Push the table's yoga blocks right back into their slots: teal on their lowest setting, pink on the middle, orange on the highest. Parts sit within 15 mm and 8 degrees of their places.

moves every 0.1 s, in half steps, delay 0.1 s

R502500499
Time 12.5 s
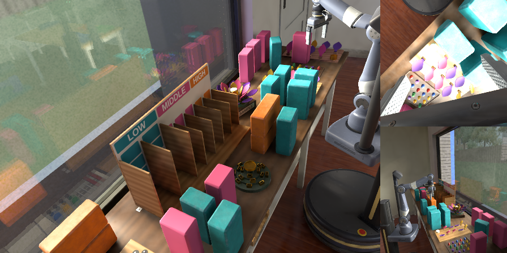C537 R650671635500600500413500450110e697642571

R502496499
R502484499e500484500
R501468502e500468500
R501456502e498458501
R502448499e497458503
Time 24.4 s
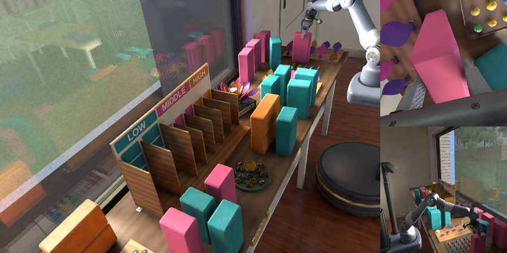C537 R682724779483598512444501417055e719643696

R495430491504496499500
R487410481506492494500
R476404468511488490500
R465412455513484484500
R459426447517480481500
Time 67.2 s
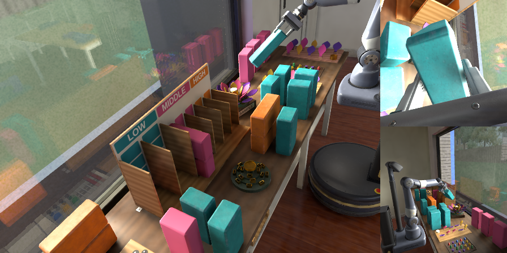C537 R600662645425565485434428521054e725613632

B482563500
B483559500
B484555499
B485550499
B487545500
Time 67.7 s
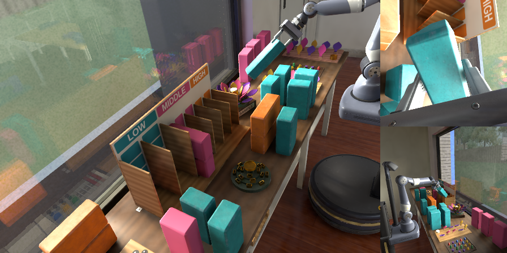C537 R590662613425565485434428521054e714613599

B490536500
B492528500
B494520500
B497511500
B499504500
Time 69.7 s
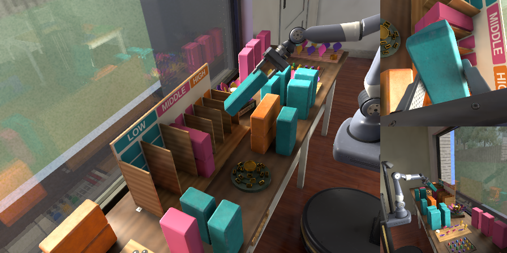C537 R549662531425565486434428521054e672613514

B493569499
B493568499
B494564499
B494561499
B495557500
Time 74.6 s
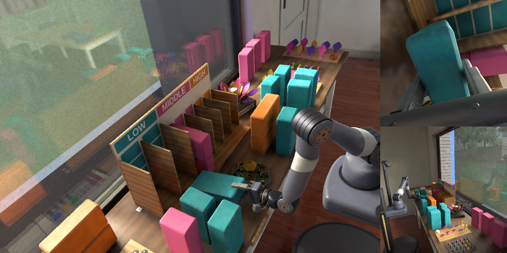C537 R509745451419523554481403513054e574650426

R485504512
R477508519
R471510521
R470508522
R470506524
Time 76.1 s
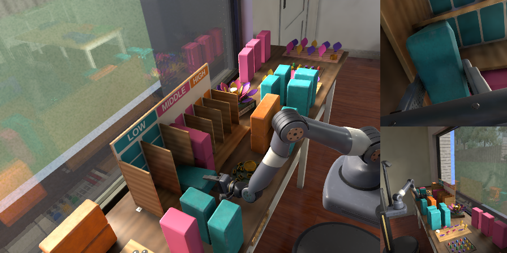C537 R475751474419523554481403513054e560662446

R446504539
R458506530
R476508517
R490506508500500500540
R499502503500500500540
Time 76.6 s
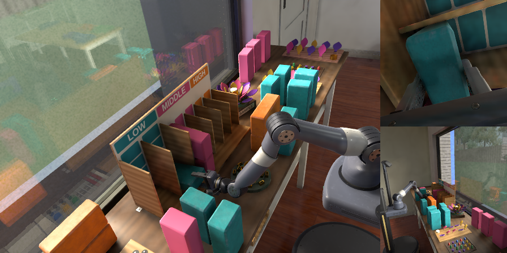C537 R465753480419523554481403513054e557668451

R503500501500500500540
R503498501501500502540
R503496501501500502534
hold
R502496499
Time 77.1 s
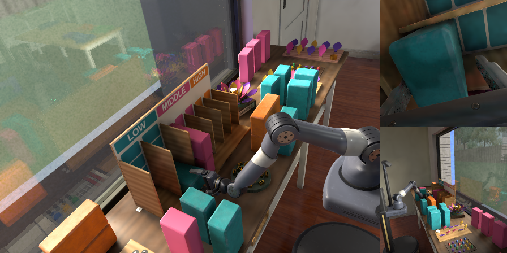C537 R465753481419523554481403513100e557669451

hold
R502498499497500499500
R503500501493500492500
R503504503490500484500
R501508504485500478500
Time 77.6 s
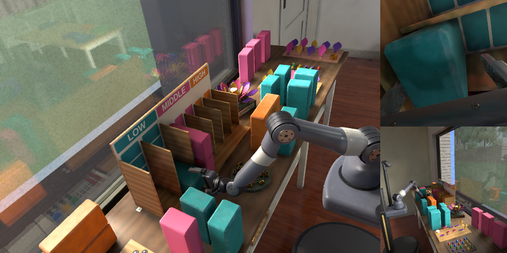C537 R465754481421530553476404517110e558666452

R501510502482500473500
R503510501481500471500
R504512499478500470500
R511514494479500471500
R521516488482500475500
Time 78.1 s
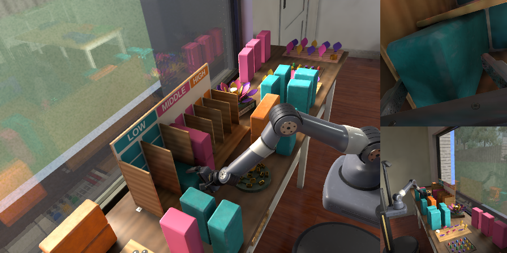C537 R465757481431556546454417532110e560661454

R531512480487500481500
R533500479494500489500
R519480489
R503466501
R488470513
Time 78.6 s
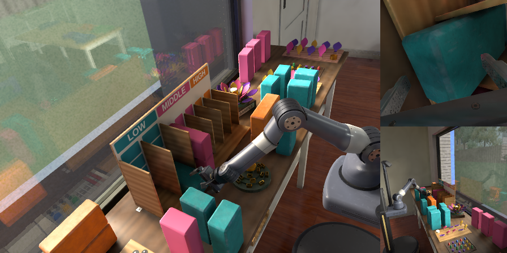C537 R470756477438567541444426537110e564655454

R477482519
R473494520
R475498520
R478498516
R485498512
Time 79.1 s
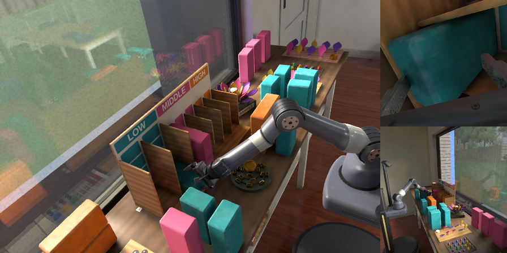C537 R463754482439567541444426538110e563658456

hold
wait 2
R501498502
R503496501
R514490493
R532480484
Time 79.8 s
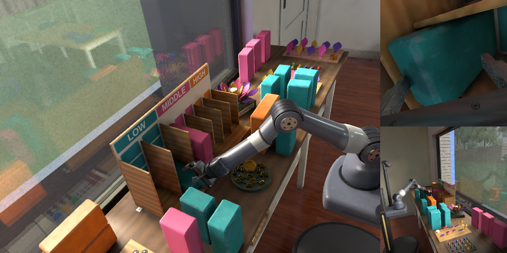C537 R462754482439567541444426538110e562659457

R559468476496498501500
R583460476494496502495
R596460489492492501500
R600466506489490500500
R598470524489488500500
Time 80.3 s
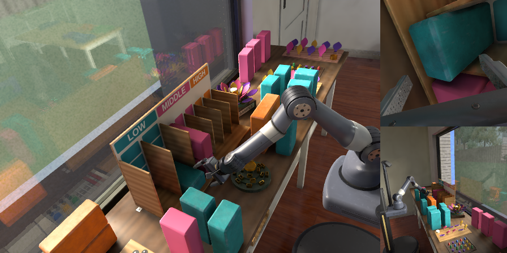C537 R481745478436568535443427538105e577640457

R595470533487488498500
R586472539487488498500
R580470543487490498500
R582470549485490495500
R583470553487490492500
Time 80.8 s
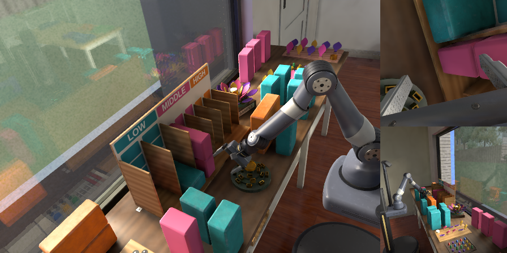C537 R505736488434573520438433540105e596626466

R583468553488492490500
R586466554488494485500
R586464554489496483500
R583460553491498482500
R582456551492498479500
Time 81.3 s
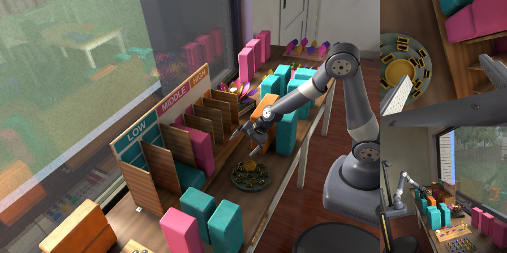C537 R525728501441580508429444542105e611619470

R582452551494500477500
R580450550493500475500
R582450549495502474500
R584452548497502474500
R585454548496502472500
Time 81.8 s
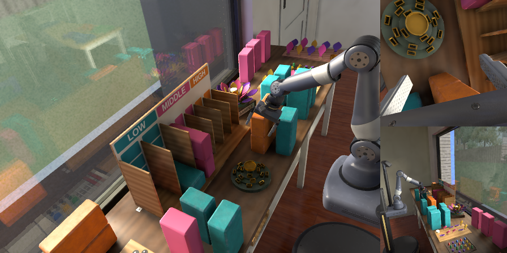C537 R551714516462593502418466546105e627615467

R586460550498502471500
R589466553498504471500
R589476553498504471500
R589482553498502471500
R571488542497502475500
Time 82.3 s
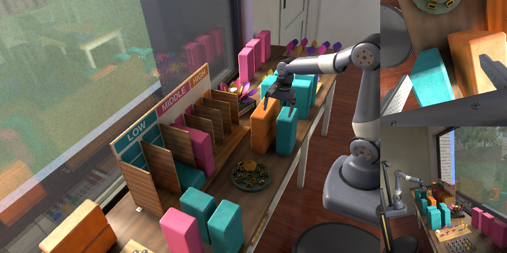C537 R576705530489599501413490549105e631615469

R550492531500502483500
R523496517501500491500
hold
R500500500
hold
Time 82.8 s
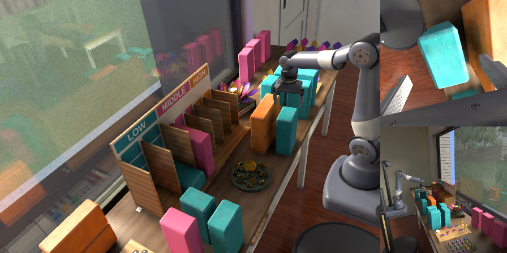C537 R585704535500600500413500550105e630615471

R500500500
hold
hold
R498502501
hold
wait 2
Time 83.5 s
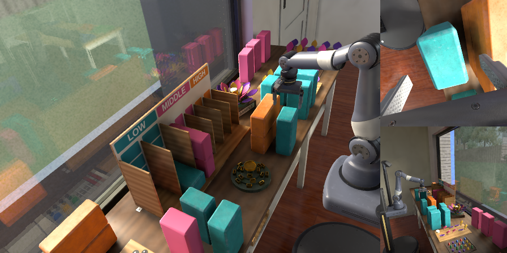C537 R585704536500600500413500550105e630615471

R504518501
R506536504
R507552508500498500500
R509560507
R506558506
R504552505500500500495
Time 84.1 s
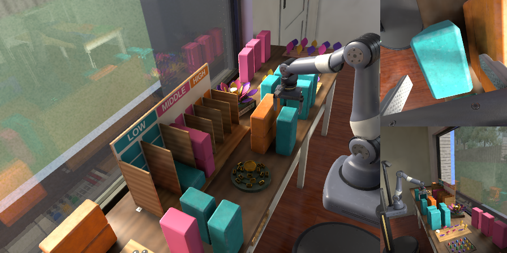C537 R587717537500600500413500549105e627617477

R503538503
R503522501
R502508499
hold
hold
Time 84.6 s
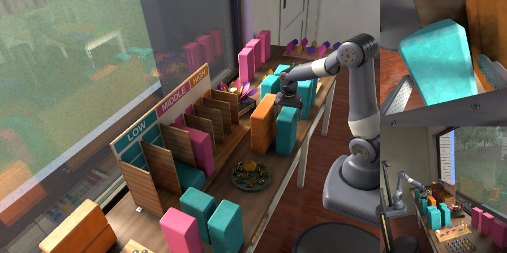C537 R587724538500600500413500549100e625618480

R502500499500500500460
R502500499500500500460
R500500500500500500460
R500498500500500500462
hold
hold
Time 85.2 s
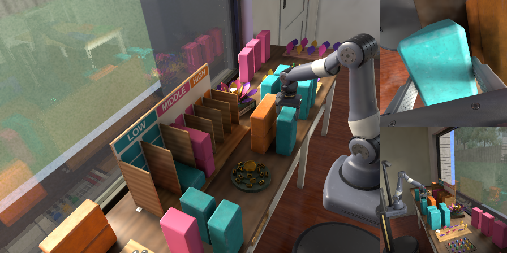C537 R587724538500600500413500549075e625618480

hold
hold
R502492499
R502478499
R501458496500500500497
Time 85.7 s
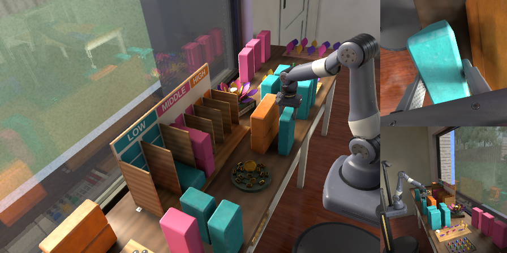C537 R587723538500600500413500549055e625618479

R498438490501500502500
R494428477499498504500
R487434458496498508500
R481444443498498511500
R477454432497498514500
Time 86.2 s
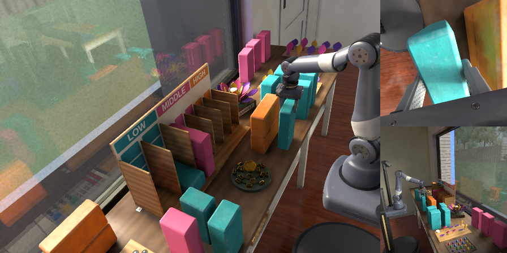C537 R585708532497600499413498548054e631615470

R475464426497496516500
R473472425498496518500
R468478422499496520500
R461482427499496522500
R455484429500496523500
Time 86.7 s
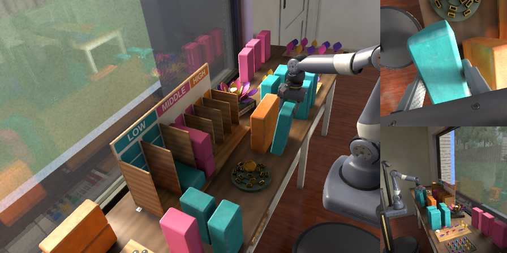C537 R577698510479598497413483545054e643613452

R450486433503496526500
R446488439504496528500
R444490446506496530500
R444494452506498530500
R443498455506498530500
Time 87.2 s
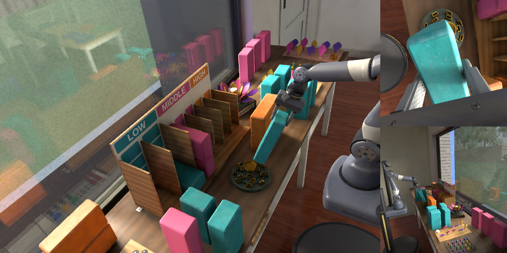C537 R562695493455590500418459541054e653614446

R441504455508498527500
R442508457510498526500
R441514455508498529500
R443522455508498529500
R445526454510500526500
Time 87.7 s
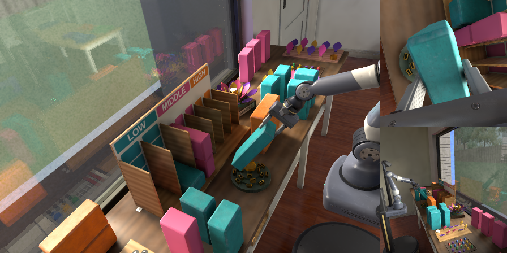C537 R548697481436576504430439536054e654614448

R446528451511500524500
R451530452511500524500
R456532454510502522500
R458532456512504521500
R460528455514506521500
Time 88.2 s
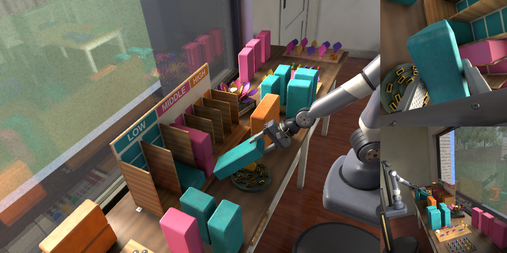C537 R533706467419557513448420529054e637613455

R461530457513508519500
R462530461514508521500
R462530465516510520500
R463530469516512520500
R467532474516514520500
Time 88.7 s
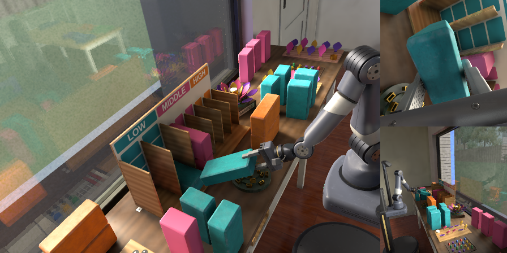C537 R523714457412541525464409522054e615617450

R470534477516514520500
R472534482518514519500
R476538485517516517500
R481540490515518518500
R485546493515518518500
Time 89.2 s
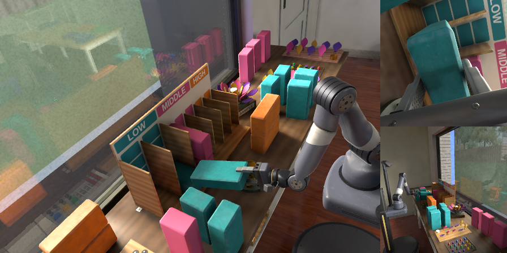C537 R514726450413518545485402510054e585636431

R488542496512514515500
R493530498508510510500
R498514501505506507500
R500506500
hold
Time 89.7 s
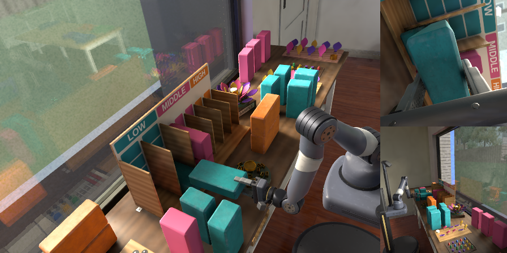C537 R511734449417506555495400503054e575649424

hold
hold
hold
R503498501501502502500
R505496502
hold
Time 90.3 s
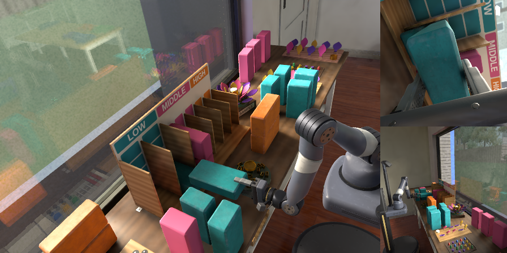C537 R511734449417506556495400503054e575649424

R503496501
hold
hold
R492500507
R482504515
R473506520
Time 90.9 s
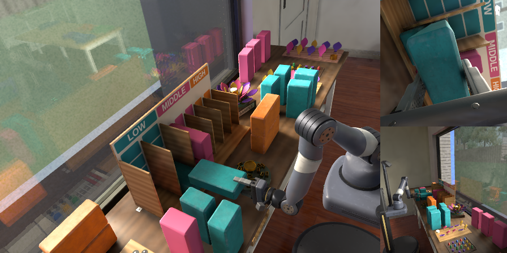C537 R509735451417505556495400503054e574649425

R470508524
R468508524
R468508524
R468506524
R468506524
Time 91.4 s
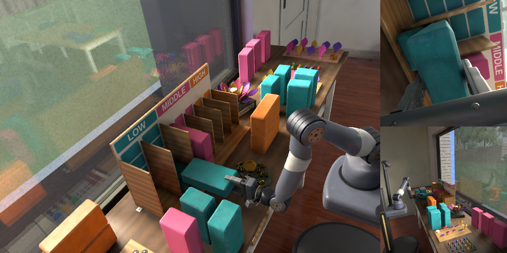C537 R500737457417505556496400503054e569653431

R461504527
R455504533
R444504539
R436506547
R430506549
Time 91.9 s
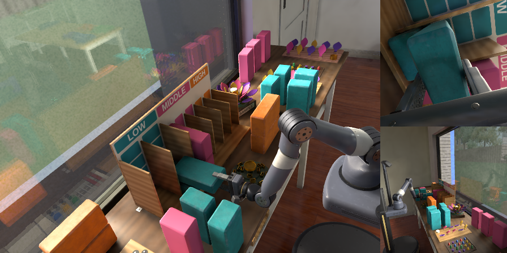C537 R485739467417505556496400503054e564658440

R434506547
R443506542
R455506533
R473506518
R490506508498498501538
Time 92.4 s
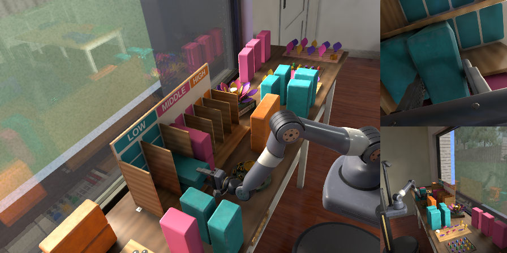C537 R470742477417505556495400503054e559664448

R499502503
R503500501500500500500
hold
hold
hold
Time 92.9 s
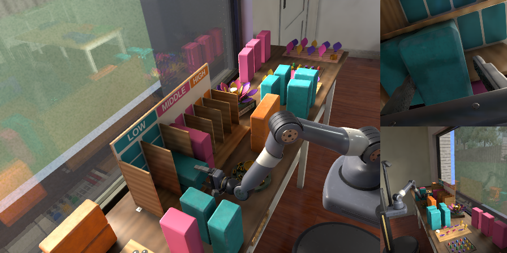C537 R470742477417506555496400503092e559665448

R504498501
R516498492
R530498483
R542498474
R544494474
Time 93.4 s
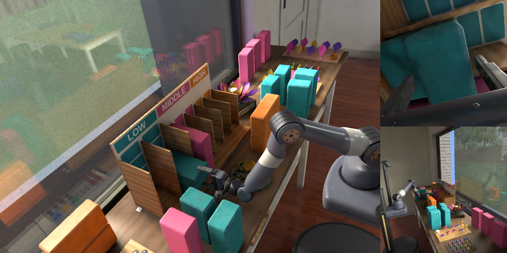C537 R474743474417506555495400503092e560664447

R526472484
R505454496
R487456511
R474474522
R468488524
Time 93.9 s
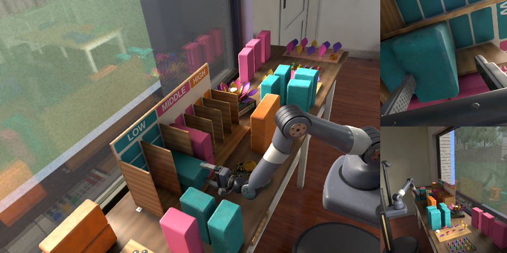C537 R475734473417506556495400504092e564657446

R468494522
R475498520
R484498514
R494498506
R499498503
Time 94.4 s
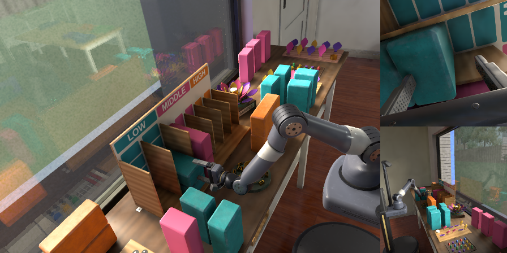C537 R469734477417506556495400504092e562659449

hold
hold
R516490492
R536478483500500500500
R562460477499504492500
R579450484496510484513
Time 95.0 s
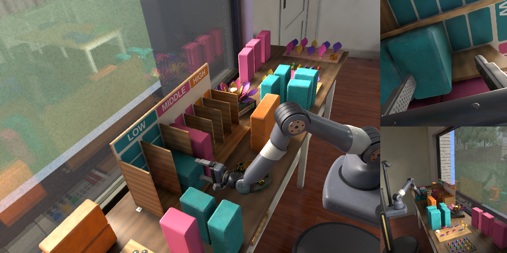C537 R476730474418508556493400504092e567652447

R579450507494514477500
R570458530494516470500
R564464547492516467500
R558470555491516465500
R555472559491516465500
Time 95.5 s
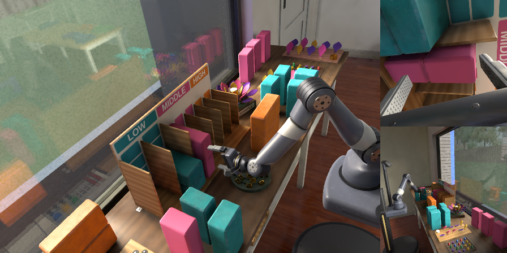C537 R495719482432533565467406513105e585632449

R555474563490516465500
R556474565490514465500
R559474568490514465500
R564474570487512464500
R565474572487512464500
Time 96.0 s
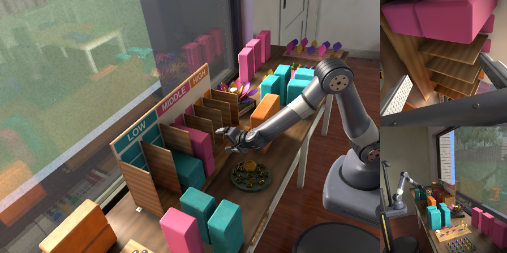C537 R508713498453556568444421525105e597624456

R567474573488510466500
R568476571485510465500
R568474571483508466500
R571476572481508466500
R575478573481506466500
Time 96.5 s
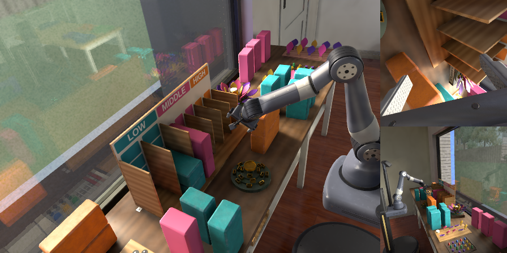C537 R528705521483578561424450542105e609619464

R577480572481506466500
R577484570479504467500
R579492571478504468500
R579500571478504470500
R578506569481504471500
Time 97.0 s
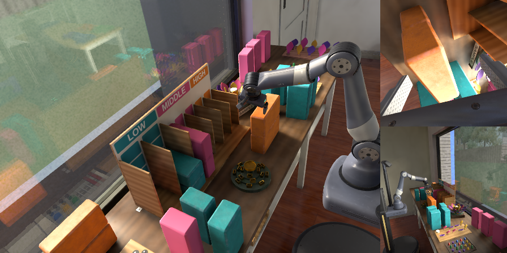C537 R547702539508589546416481551105e611620471

R564508553484502478500
R543504536488502485500
R523500515
R508500504
hold
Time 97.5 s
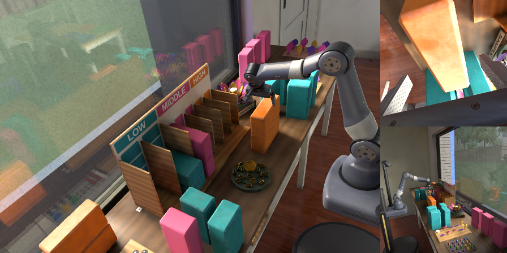C537 R559703549522591536416500554105e609622480

hold
hold
hold
R501500497
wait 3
R508514510500498500500
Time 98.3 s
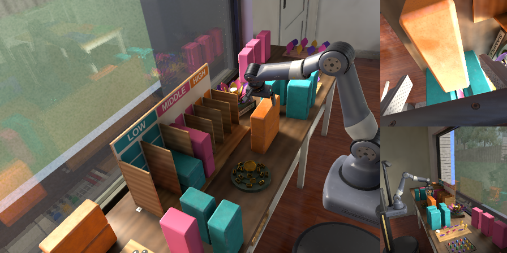C537 R559704549522591536416500554105e609622480

R513532519
R518546525
R519550529500498500500
R520550527
R516546522500500500494
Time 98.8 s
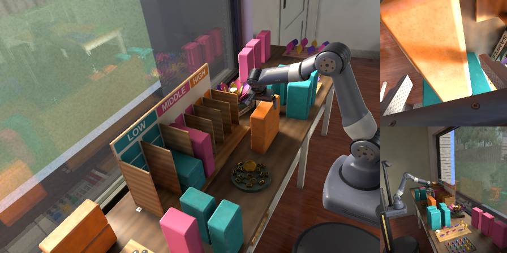C537 R563716555522591536415500552105e607625485

R512532515
R507520508
hold
hold
R502498499500500500460
